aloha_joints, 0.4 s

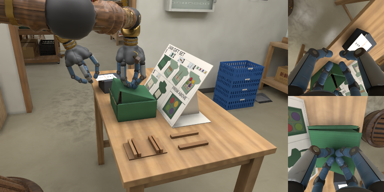R joints 20 84 -94 83 84 -84 -72, 740 -7 137, 1 0 -100, -71 71 -1, 14, tips 0 -21 179, 13 -3 174, -1 13 174, -20 0 178. L joints 55 69 -102 134 42 -96 -12, 575 183 111, 41 8 -91, -3 100 7, 35, tips 0 28 179, 27 0 179, 0 -27 179, -27 0 179. Torso joints 329. Base. Camera 511 -891 505, 29 86 -42, 95 -30 4
[0.965, 1.210, -1.784, 2.343, 0.734, -1.670, -0.210, 0.18, 0.000, 0.028, 0.179, 0.027, 0.000, 0.179, 0.000, -0.027, 0.179, -0.027, 0.000, 0.179, 0.354, 1.469, -1.645, 1.442, 1.470, -1.474, -1.259, 0.07, 0.000, -0.021, 0.179, 0.013, -0.003, 0.174, -0.001, 0.013, 0.174, -0.020, 0.000, 0.178, 0.329, 0.000, 0.000, 0.000]

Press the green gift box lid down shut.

[0.927, 1.160, -1.719, 2.327, 0.774, -1.723, -0.106, 0.18, 0.000, 0.027, 0.179, 0.028, 0.000, 0.179, 0.000, -0.028, 0.179, -0.027, 0.000, 0.179, 0.360, 1.468, -1.639, 1.461, 1.462, -1.479, -1.246, 0.23, 0.000, -0.022, 0.179, 0.041, 0.011, 0.186, 0.007, 0.042, 0.186, -0.022, 0.000, 0.179, 0.328, 0.000, 0.000, 0.000]
